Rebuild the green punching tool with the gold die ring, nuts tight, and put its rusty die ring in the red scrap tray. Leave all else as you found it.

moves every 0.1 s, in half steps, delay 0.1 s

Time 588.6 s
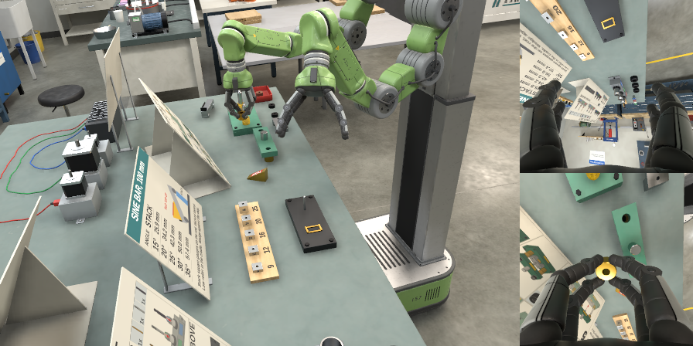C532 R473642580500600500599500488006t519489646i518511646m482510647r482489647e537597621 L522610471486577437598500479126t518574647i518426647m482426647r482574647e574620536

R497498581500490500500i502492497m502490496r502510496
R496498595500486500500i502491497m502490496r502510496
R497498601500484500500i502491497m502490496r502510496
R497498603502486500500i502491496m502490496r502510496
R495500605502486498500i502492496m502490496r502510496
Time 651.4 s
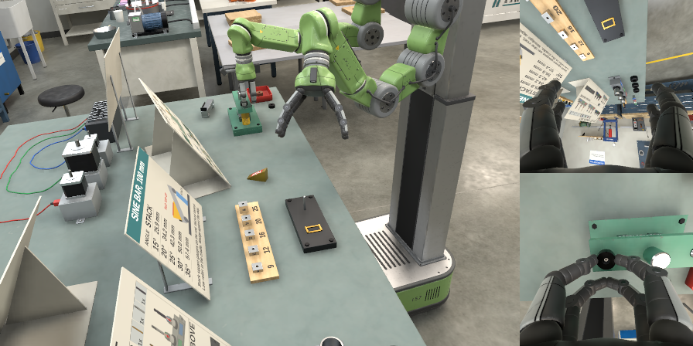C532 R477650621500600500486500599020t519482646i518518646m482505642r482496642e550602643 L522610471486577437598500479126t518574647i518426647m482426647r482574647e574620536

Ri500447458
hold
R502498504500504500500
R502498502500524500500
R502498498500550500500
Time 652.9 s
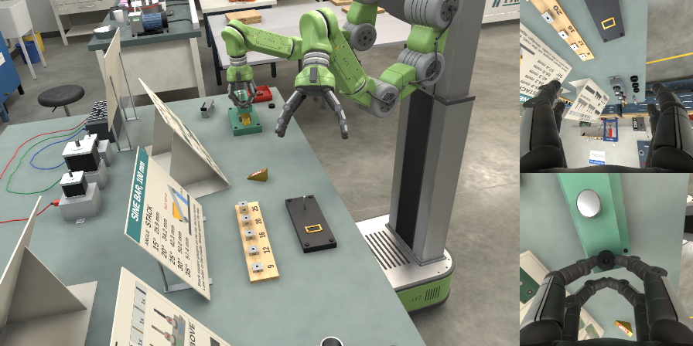C532 R472650617500600500599500484019t517483646i518518646m482505642r482496642e543609640 L522609472486577437598500479126t518574647i518426647m482426647r482574647e575620536

R489498515500616500500
R491498517500618500500t502541473i499447458e490500503
R496498518500618500500i499447458e492498505
R500498520500616502500i499447458e499498506
R504498520500616502500i499447458e501500506
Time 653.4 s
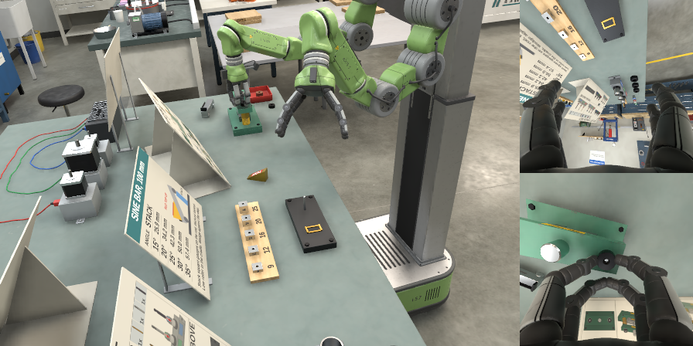C532 R469650619500600500532500405019t518483646i518518646m482505642r482496642e540610641 L522609472486577437598500479126t518574647i518426647m482426647r482574647e575619536

R506498520500614500500i499447457e501498508 Le494504497
R510498517500602500500i499447457e503500506
R509498513500586500500i499447457e505498506
R509498511500564500500i499447457
R509498507500542500500i499447457
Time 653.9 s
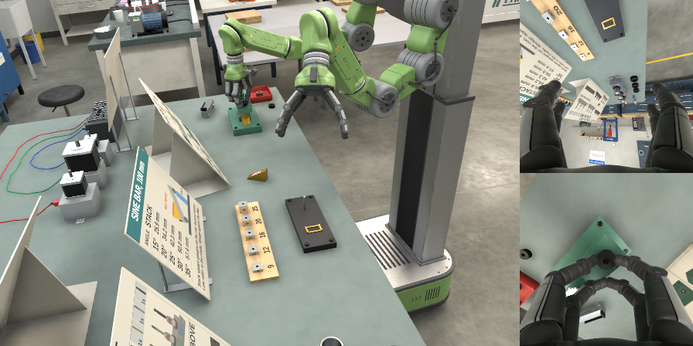C532 R470650623500600500439500421019t519483646i518518646m482505642r482496642e542610642 L522609472486577437598500479126t518574647i518426647m482426647r482574647e574620536

R507498505500526500500i499447457
R504498504500518500500i499447457
Ri499447457
Ri499447457
Ri499447457
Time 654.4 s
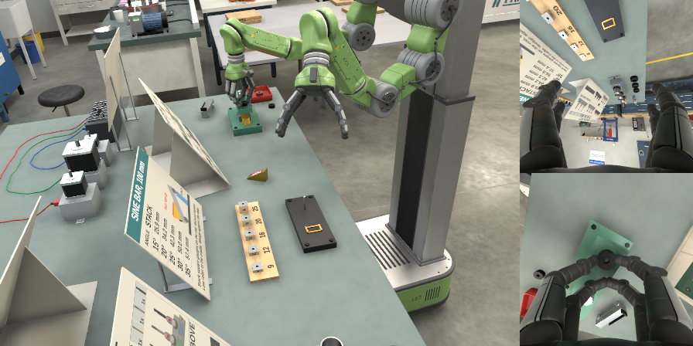C532 R470650624500600500422500437019t518483646i518518646m482505642r482496642e542611643 L522609472486577437598500479126t518574647i518426647m482426647r482574647e574620536

Ri499447457
R502498504500504500500i499447457
R505498506500516500500i499447457
R507498505500526500500i498447457e500494502
R507498505500524500500i498447457
R504498504500516500500i498447457
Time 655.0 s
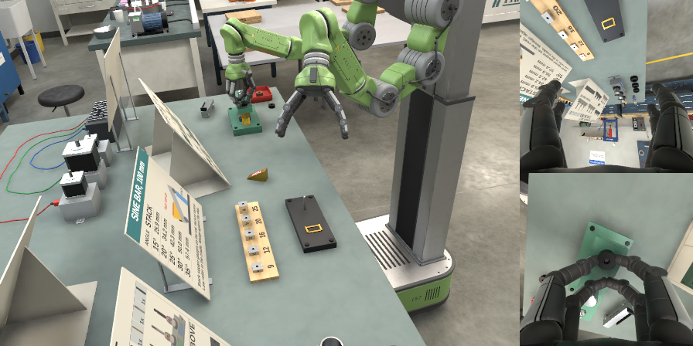C532 R471650624500600500416500446020t518483646i518518646m482505642r482496642e543611643 L522609471486577437598500478126t518574647i518426647m482426647r482574647e575619536

Ri498447457
R502498504i498447457
Ri498447457
Ri498447457
R502498504500506500500i498447457
R505498506500518500500i498447457
R507498505500528500500i498447457
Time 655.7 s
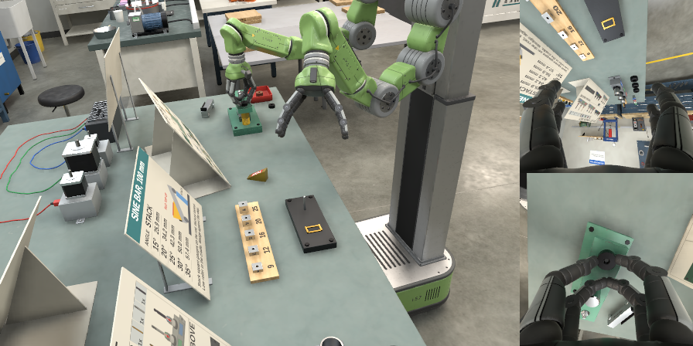C532 R471650624500600500414500449020t517483646i518518646m482505642r482496642e543610643 L522609472486577437598500479126t518574647i518426647m482426647r482574647e575619536

R505498506500526500500i498447457
R504498504500518500500i498446457
Rt500540474i498447457
Ri498447456
Ri498447456
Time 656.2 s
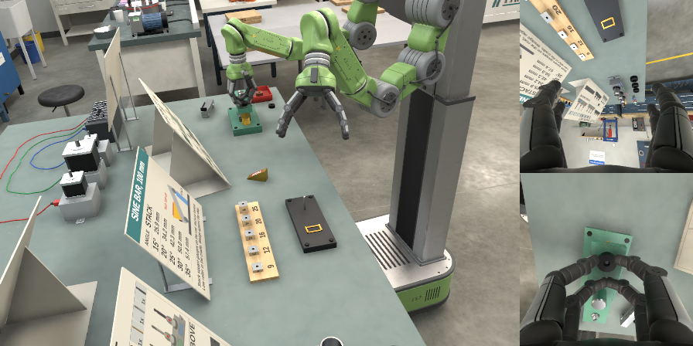C532 R472650624500600500407500463018t519484646i518518646m482505642r482496642e543611643 L522610471486577437598500479126t518574647i518426647m482426647r482574647e575619536

Ri498447456
Rt500531483i498455471m500468476r500532476
Rt500512496i499482494m500487494r500513494
Rt500499500i500500501m500500501r500500501
Rt500499500i500501500m500501500r500499500
Rt500499499i500501499m500501499r500499499
Rt500499499i500501499m500501499r500499499
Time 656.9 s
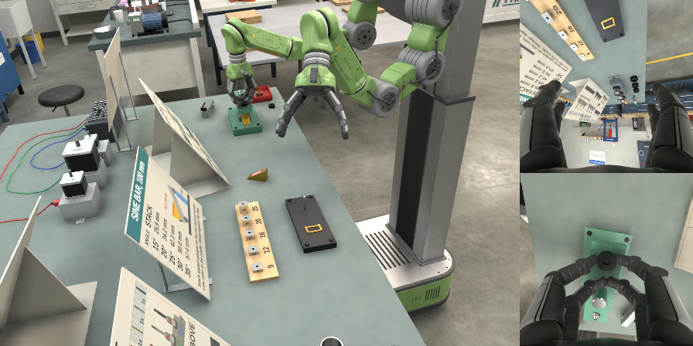C532 R472650624500600500407500464024t519481646i518521647m482507643r482494643e543611643 L522609471486577437598500479126t518574647i518426647m482426647r482574647e575619536

Rt500495499i500503499m500507500r500493500
Rt500492501i500506500m500514503r500486503
Ri500506500m500515503r500485503
Rt500498501i500502500m500512503r500488503
R502498502r500493502
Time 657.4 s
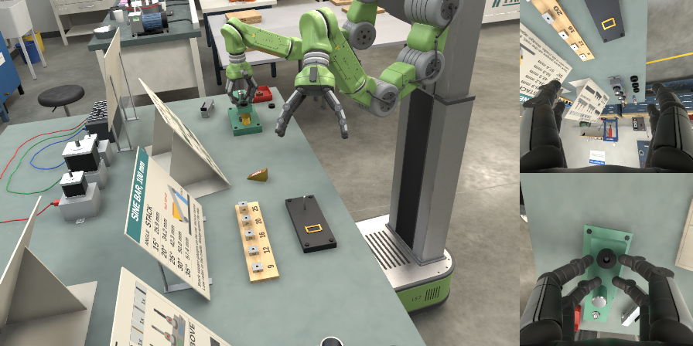C532 R472650625500600500407500464037t519473647i518526646m482518645r482482645e543611643 L522609472486577437598500478126t518574647i518426647m482426647r482574647e575619536

Rm500504501r500496501
hold
hold
R502486502r500499500
R504472502
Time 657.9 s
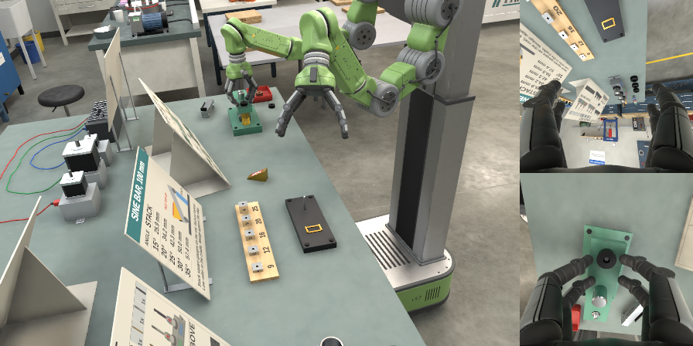C532 R472650625500600501407500464037t519474647i518527646m482525646r482475646e543611643 L522609472486577437598500479126t518574647i518426647m482426647r482574647e575619536

R505458506500496500500
R507452515500486500500
R517464535500468500500
R525484554500448500500
R532494571500432500500
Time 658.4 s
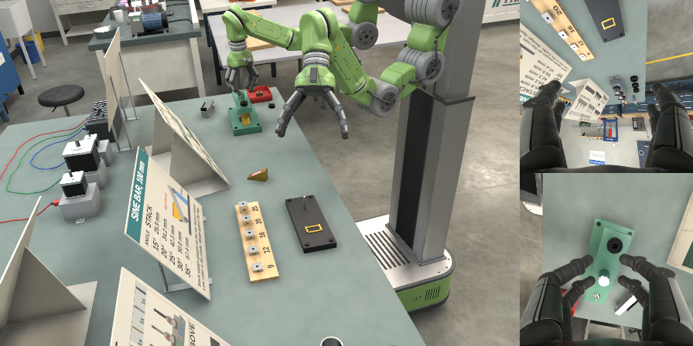C532 R475640632499600500418500443036t519474647i518526646m482526646r482474646e546604646 L522610472486577437598500479126t518574647i518426647m482426647r482574647e575619536

R539498583500420498500
R542510587500414498500e543502532
R544524584502414498500e543520528
R545548582502414498500
R545568580502414498500
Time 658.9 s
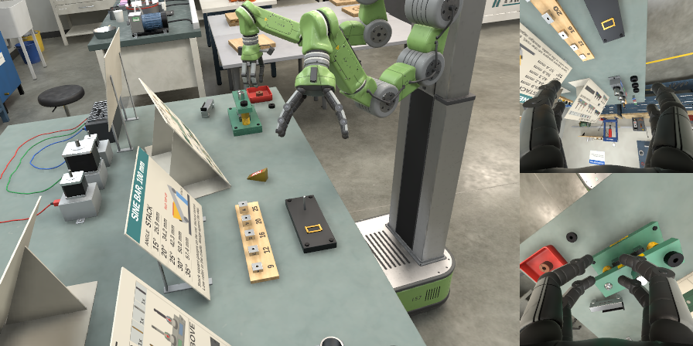C532 R484644652499600500474500403036t519474647i518526646m482526646r482474646e557605653 L522609472486577437598500479126t518574647i518426647m482426647r482574647e574620536

R545584574502424500500
R540588563502436500500
R530572542502456500500
R516550523500476500500
R507528511500490500500
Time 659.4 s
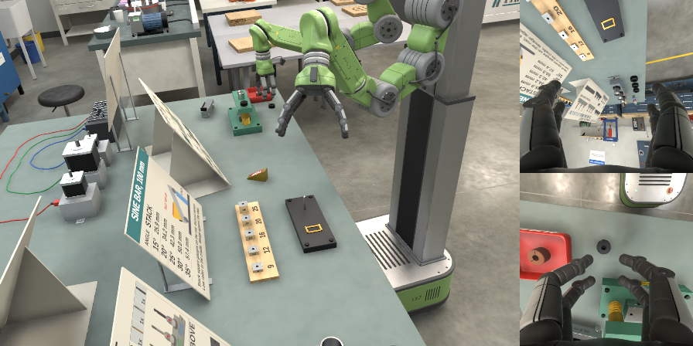C532 R494664668500600500532500405036t519474647i518526646m482526646r482474646e569614658 L522609472486577437598500479126t518574647i518426647m482426647r482574647e574620536

R504512504
R502504500
R502500500
hold
hold
R502508500
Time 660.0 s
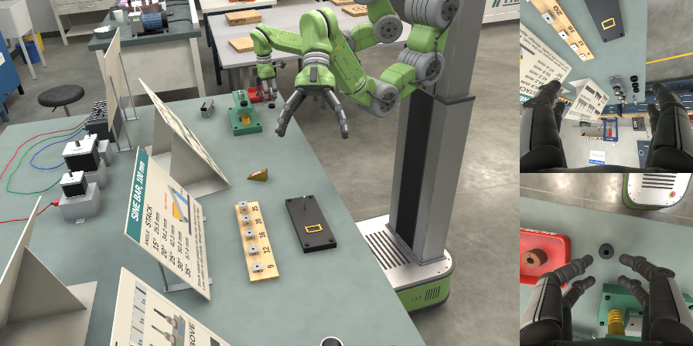C532 R494667669500600500534500406036t519474647i518526646m482526646r482474646e570616658 L522609472486577437598500479126t518574647i518426647m482426647r482574647e574620536

R502518500
R502530500
R502538500
R502532500
R502520500
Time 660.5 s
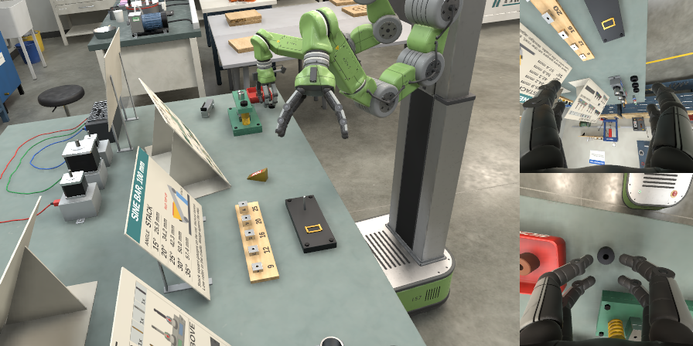C532 R494674669500600500534500406036t519474647i518526646m482526646r482474646e570619658 L522609472486577437598500479126t518574647i518426647m482426647r482574647e574620536

hold
R504502500
hold
hold
R500498502t500503500i500498500m500498500r500502500
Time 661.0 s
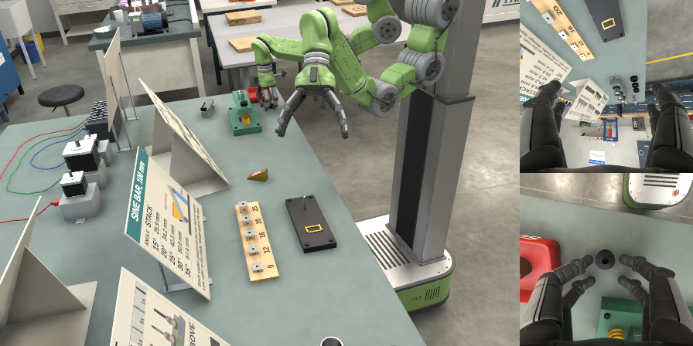C532 R494677669500600500534500406036t519474647i518526646m482526646r482474646e571620658 L522609472486577437598500479126t518574647i518426647m482426647r482574647e574620536

Rt500509500i500492500m500492500r500508500
Rt500506500i500495500m500495500r500505500
Rt500505498i500493498m500493498r500507498
Rt500509497i500487496m500487496r500513496
Rt500512495i500483494m500484494r500516494
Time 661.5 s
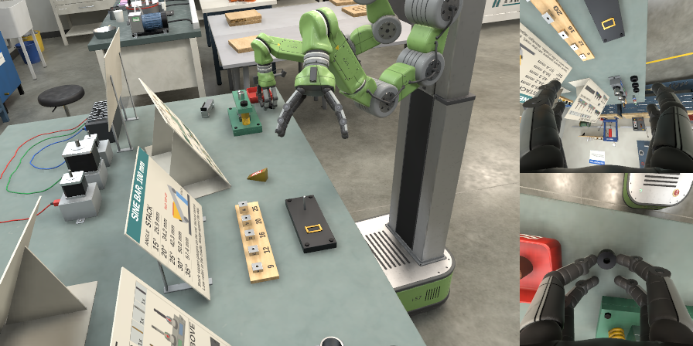C532 R494677669500600500534500406025t519480646i518521646m482518645r482481646e570620658 L522609472486577437598500479126t518574647i518426647m482426647r482574647e574620536

hold
Rt500513495i500482494m500492497r500509497
Rt500513496
hold
Ri500481493m500495498r500505498
R502498500500498500500t500513495i500480493m500494498
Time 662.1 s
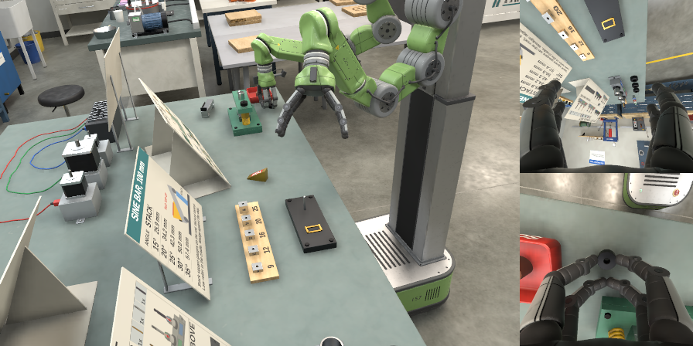C532 R494677669500600500534500406022t519482646i518520646m482507642r482494642e570620658 L522609472486577437598500479126t518574647i518426647m482426647r482574647e574620536

R502488498500496500500t500514495r500506498
R500474496500490500500
R493452493500472500500
R487430485500454500500e476486500 Le498498500
R480412478500432500500e466482499
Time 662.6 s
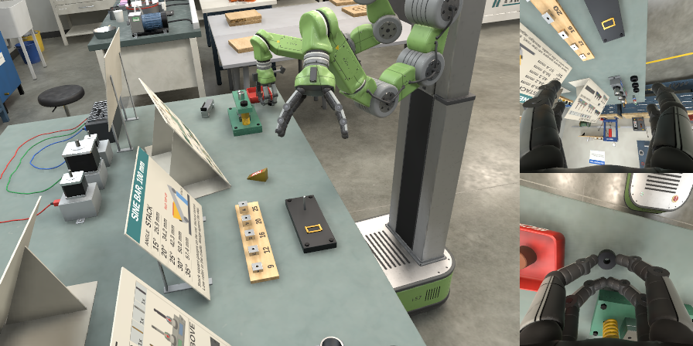C532 R493671668500600500544500410022t519482647i518520646m482506642r482494642e570617658 L522609472486577437598500479126t518574647i518426647m482426647r482574647e574620536

R478404474500414500500e458470498
R476410474500404498500e457462496 Le496502496
R476426474500402498500e459464496
R478450476500400500500e465470495
R480472480500400500500e475478494 Le500500500
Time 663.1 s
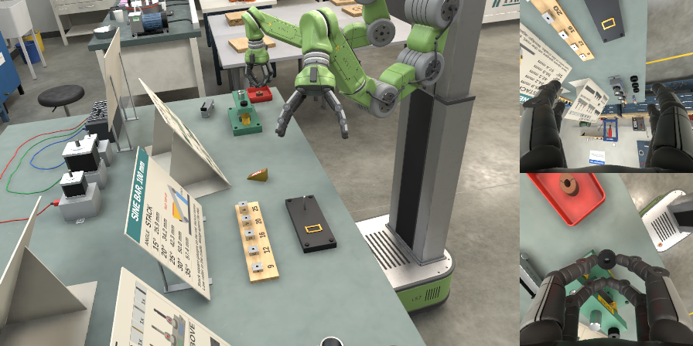C532 R487648661500600500595500469022t519482647i518520646m482506642r482494642e560610657 L522609472486577437598500479126t518574647i518426647m482426647r482574647e574620536

R480488484500402500500e478484496 Le498504500
R479494486500402500500e476492496
R477498490500402500500
R475498492498402500500
R473496492498402502500e474490498
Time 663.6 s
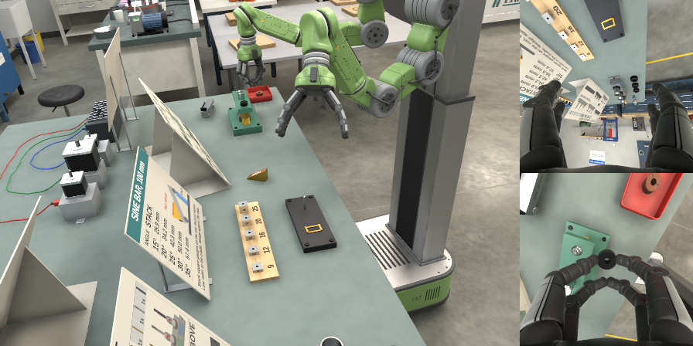C532 R480645657501600501581499558022t519482647i518520646m482506642r482494642e554605655 L522609472486577437598500479126t518574647i518426647m482426647r482574647e574620536

R473498494500404502500
R476498496500416502500
R480498498500434502500
R488498499500458502500
R494498501500478500500
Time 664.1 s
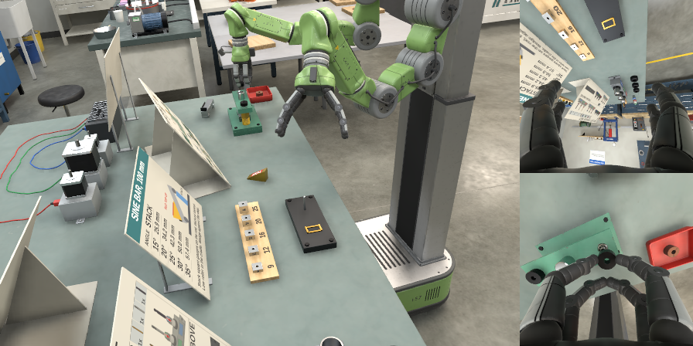C532 R473645655500600500514500599022t519482647i518520646m482506642r482494642e548601655 L522609472486577437598500478126t518574647i518426647m482426647r482574647e574620536

R500504502500490500500
R502510502
R502510500
R502506500
hold
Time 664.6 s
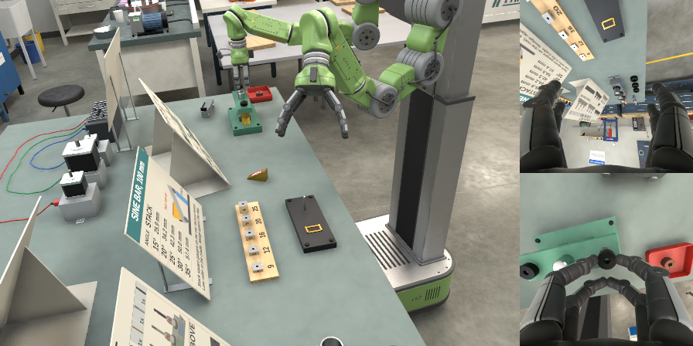C532 R472646655500600500503500600022t519482647i518520646m482506642r482494642e547601655 L522609472486577437598500479126t518574647i518426647m482426647r482574647e574620536

hold
hold
R502498498
R500500496
R500504498
R502506500
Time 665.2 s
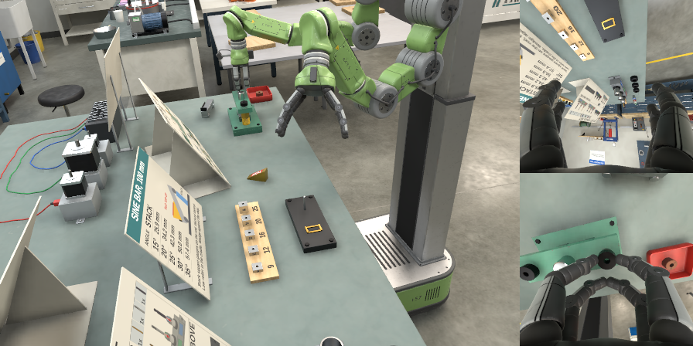C532 R472647655500600501503499600022t519482647i518520646m482506642r482494642e547602655 L522609472486577437598500479126t518574647i518426647m482426647r482574647e574620536

R502508500
R502508500
hold
R504502500
hold
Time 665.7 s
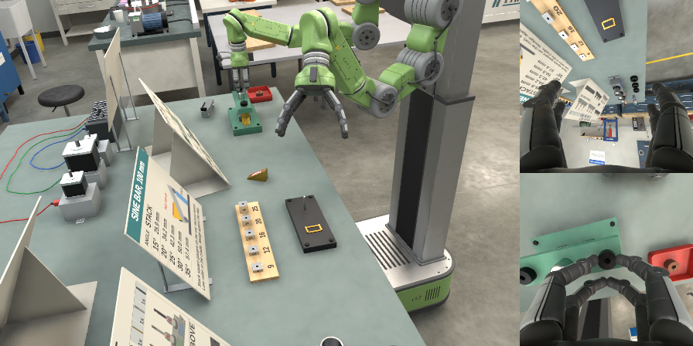C532 R471649655500600501503499600022t519482647i518520646m482506642r482494642e547603655 L522609472486577437598500479126t518574647i518426647m482426647r482574647e574620536

hold
R502500498500524500500t500514494i500477491m500492496r500508496
R499500494498552500500t500516493i500475489m500490495r500510495
R497502490498580500500
R495500488500602500500i500475489
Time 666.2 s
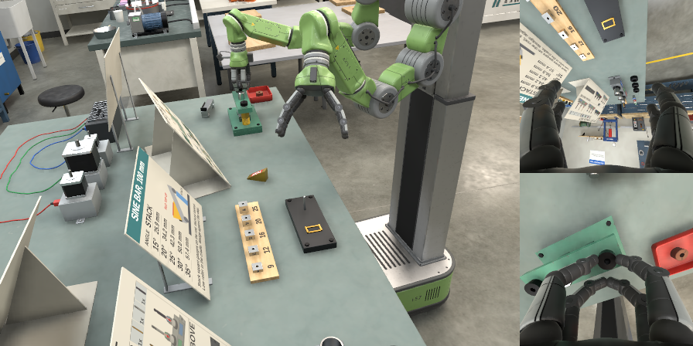C532 R471649654500600500529500596021t519483646i518520646m482506642r482495642e546604655 L522609472486577437598500479126t518574647i518426647m482426647r482574647e574620536

R491500489500612500500
R487500491500614500500i500475490
R486500495500614500500e480508498
R486500499500612500500e482498498
R486500503500612500500e484498499
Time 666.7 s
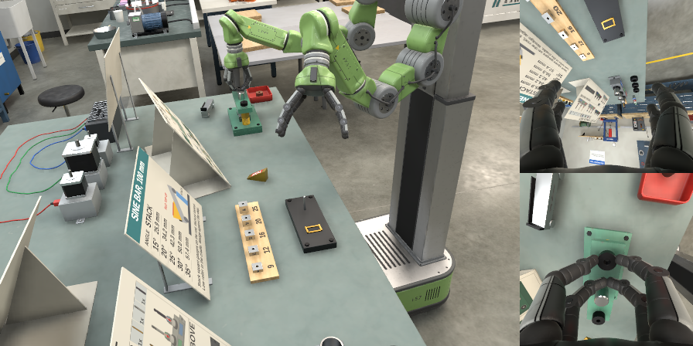C532 R468649651500600500598500521021t519483646i518520646m482506642r482495642e542609653 L522609472486577437598500479126t518574647i518426647m482426647r482574647e574620536

R487500507500614502500e484500501
R487500511500614502500e484504503 Le498498498
R489500515500614500500
R491500517500614500500e488500505
R496500518500614502500e495496507
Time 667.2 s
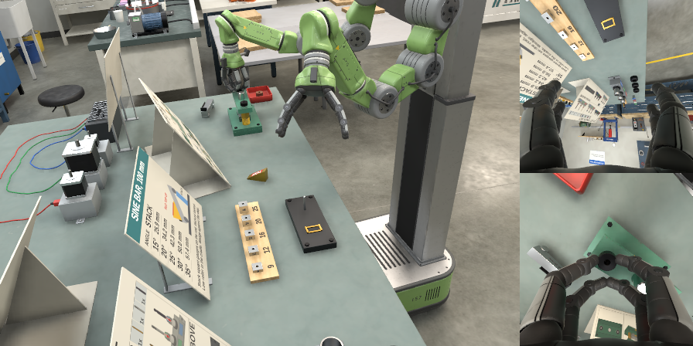C532 R464649653500600500565500424021t519483646i518520646m482506642r482495642e538609654 L522609472486577437598500479126t518574647i518426647m482426647r482574647e574620536

R500500520500614502500e499498506
R502500522500614500500e499502508
R506500522500614500500e501504508
R510500519500614500500e505504506
R514500519500614500500e508502505
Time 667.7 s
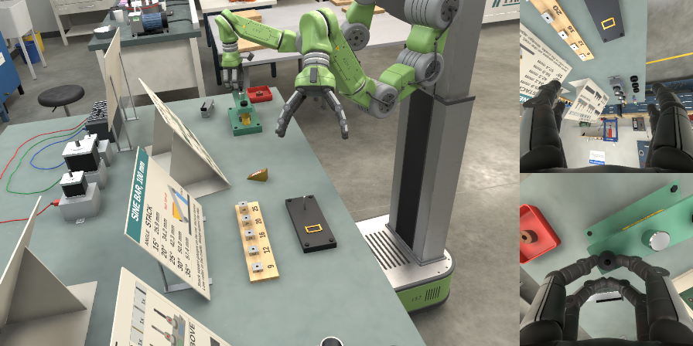C532 R464649657500600500464500407021t519483646i518520646m482506642r482495642e538609656 L522610471486577437598500479126t518574647i518426647m482426647r482574647e574620536

R518500517500614500500e510502503
R519500512502614500500e512502503
R521500508502614500500e512502501
R522500504500612500500
R522500502500608500500
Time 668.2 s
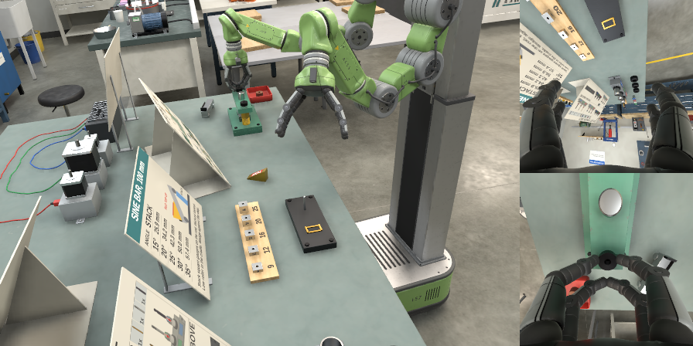C532 R467649659500600500401500488021t519484646i518521646m482506642r482495642e541609657 L522610472486577437598500479126t518574647i518426647m482426647r482574647e574620536

R518500500500590500500
R514500499500564500500t500511496i500480492m500492496r500507496
R510500501500534500500t500504499i500493498m500497499r500503499
Rt500499500i500501500m500501500r500499500e506468499
R505500506i500501500r500499500
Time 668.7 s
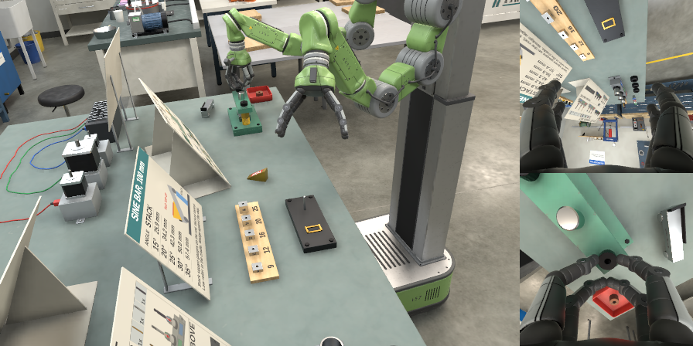C532 R470649659499600500412499548023t519483646i518522647m482506642r482494642e543614656 L522609472486577437598500479126t518574647i518426647m482426647r482574647e574620536

R503500506500496498500i500499500r500501500
R501500506500494498500i500499500r500500499
R498498504500490500500t500497500i500503500m500503500r500497500
R496496504500472500500t499492499i500507499m500512502r500486502
R494492505500448500500t499491500i500506500m500515504r500485504
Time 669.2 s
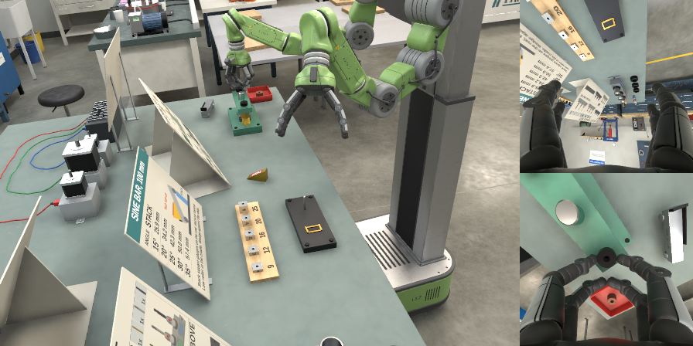C532 R469649660500600500409500541029t519479646i518524647m482509642r482492642e542613657 L522609472486577437598500478126t518574647i518426647m482426647r482574647e574620536

R490490501500418500500t500496500i500502500m500513503r500486503
R486492499500396502500i500498500m500508502r500492502
R484496497500386500500m500505501
R485498493500384500500t500501500r500498501
R487496489500384500500
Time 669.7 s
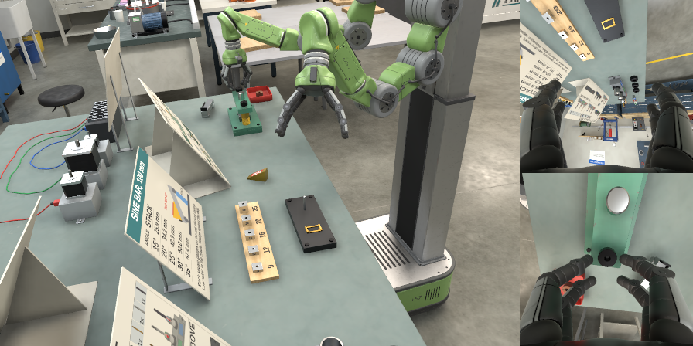C532 R465648660500600500410501456037t519474646i518527646m482524646r482476646e540608657 L522609472486577437598500479126t518574647i518426647m482426647r482574647e574620536

R491498487500384500500r500499500
R495498484500384500500
R497498484500384500500
R501498484500382500500
R506498481498382500500
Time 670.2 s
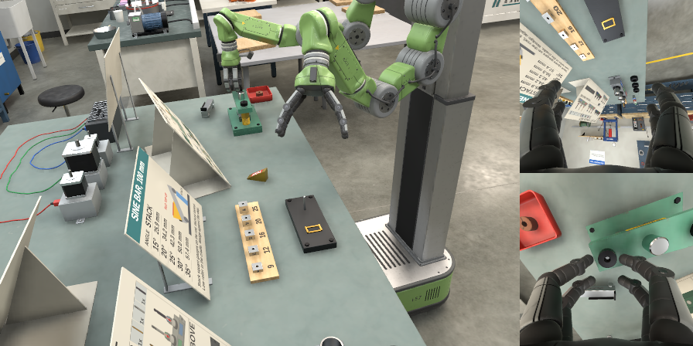C532 R463648656501600500499500400036t519474646i518526646m482525646r482475646e538602655 L522609472486577437598500479126t518574647i518426647m482426647r482574647e574620536

R511498483498384500500
R513498487500384500500
R515500489500384500500
R517498490500384500500e514500495
R520498494500384500500e514512497
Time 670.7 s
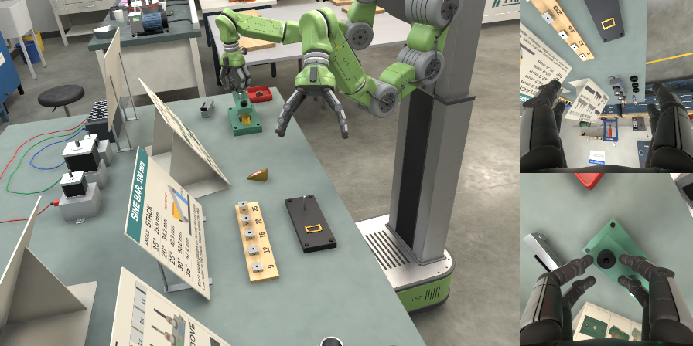C532 R466648651500600500594500465036t519474646i518526646m482525646r482475646e542598653 L522609472486577437598500479126t518574647i518426647m482426647r482574647e574620536

R520498498500384500500e514512499
R520498504500384500500e514508501
R521500506500382500500e512506503
R517500511500382500500e510504503
R515498515500384500500e507508505
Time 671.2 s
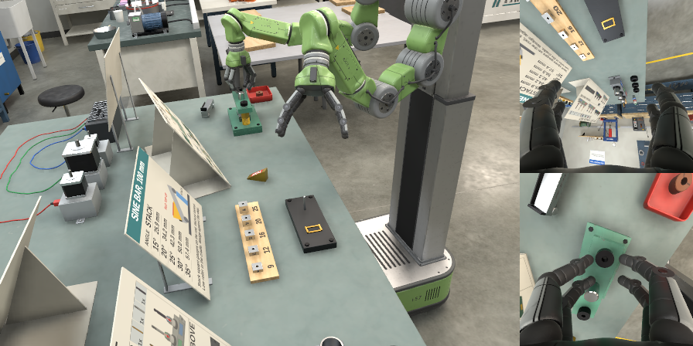C532 R470648652499600500580500560036t519474646i518526646m482525646r482475646e546600654 L522609472486577437598500479126t518574647i518426647m482426647r482574647e574620536

R512502517500384498500e503508506
R508504517500386498500t500501500i500498500m500499500r500501500e501508506 Le498498498
R505506516500408500500t500504499i500494499m500494499r500506499e500502504
R503506512500434500500t500501500i500498500m500499500r500502500e500498502
R503502506500464500500t500506500i500494500m500494500r500504500
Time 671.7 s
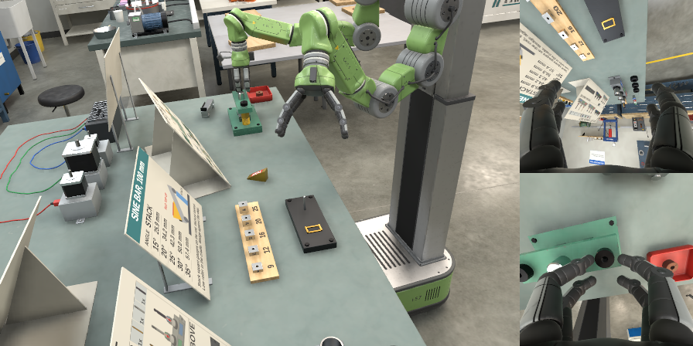C532 R472649656500600500495500600031t519476646i518523646m482523646r482477646e548602655 L522609472486577437598500479126t518574647i518426647m482426647r482574647e574620536

Rt500508501i500496501m500497501r500503501
Rt500504500m500496500r500504500
Rt500498500i500495500m500496500r500504500
Rt500500499i500498499m500498500
Rt500510497i500490496m500491497r500509497
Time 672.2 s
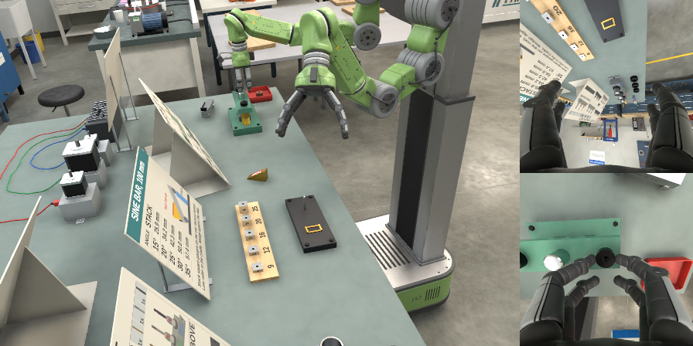C532 R472649656500600500485500599025t519478647i518520647m482518646r482482646e548601655 L522609472486577437598500479126t518574647i518426647m482426647r482574647e574620536

Rt500518494i500482492m500483493r500517493
Rt500521492i500476490m500478490r500522490
Ri500476490m500485493r500515493
hold
hold
R502498498500524500500t500528486i500464480m500479487r500521487
